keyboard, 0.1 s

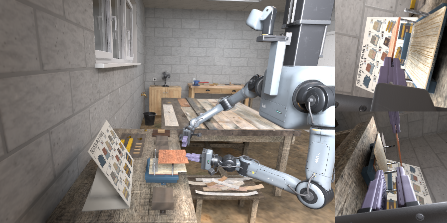R 120 500 1196, -23 2 -97, 0 -100 -2, 20. L 121 478 964, -95 0 31, 1 100 1, 2. Base. Camera 597, 1 24 97, 100 -3 0

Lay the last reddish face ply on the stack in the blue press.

L> d2 f1 w9 x2
